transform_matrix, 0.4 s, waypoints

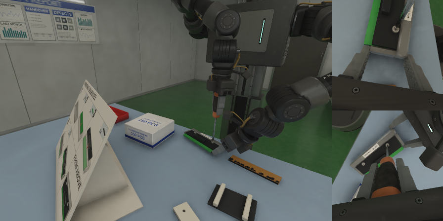R 449 31 166, 0 0 -100, 70 72 0, 29. L 467 72 18, -19 -58 -79, -95 32 -1, 58. Base. Camera 1035 232 392, -75 -56 -36, -60 80 0
right matrix: -0.718 0.696 -0.003 0.449 0.696 0.718 0.002 0.031 0.003 -0.001 -1.000 0.166; gripper: 0.029
left matrix: -0.252 -0.949 -0.190 0.467 -0.748 0.315 -0.585 0.072 0.615 -0.005 -0.789 0.018; gripper: 0.058
base: 0.000 0.000 0.000

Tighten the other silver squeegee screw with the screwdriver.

right matrix: -0.417 0.909 -0.003 0.450 0.909 0.417 0.002 0.032 0.003 -0.002 -1.000 0.156; gripper: 0.000
left matrix: -0.249 -0.950 -0.189 0.466 -0.755 0.313 -0.577 0.072 0.607 -0.001 -0.795 0.017; gripper: 0.048
